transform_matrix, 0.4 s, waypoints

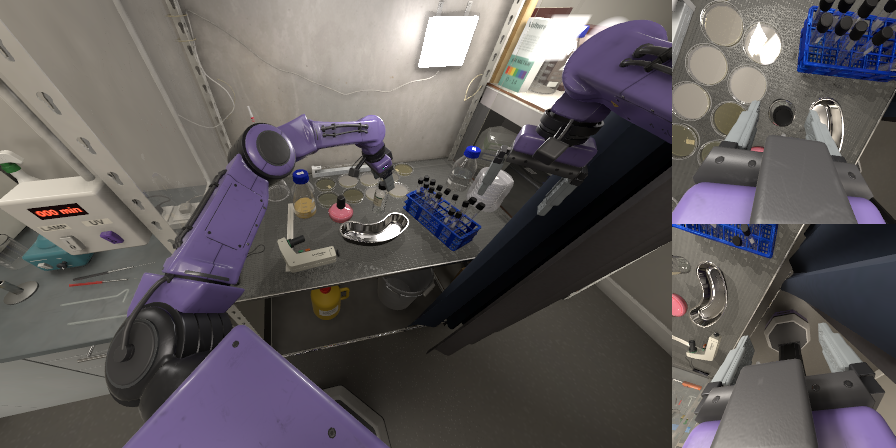R 584 -57 329, 0 0 -100, 0 -100 0, 94. L 732 258 145, 37 -21 -91, -50 -86 0, 66. Camera 116 44 616, 56 37 -74, 56 -83 0
right matrix: 1.000 0.001 0.000 0.584 0.001 -1.000 0.000 -0.057 0.000 0.000 -1.000 0.329; gripper: 0.094
left matrix: 0.783 -0.503 0.366 0.732 -0.456 -0.864 -0.212 0.258 0.423 -0.001 -0.906 0.145; gripper: 0.066

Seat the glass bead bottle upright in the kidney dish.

right matrix: 1.000 0.001 0.000 0.584 0.001 -1.000 0.000 -0.057 0.000 0.000 -1.000 0.330
left matrix: 0.785 -0.502 0.362 0.729 -0.454 -0.865 -0.214 0.259 0.421 0.003 -0.907 0.129
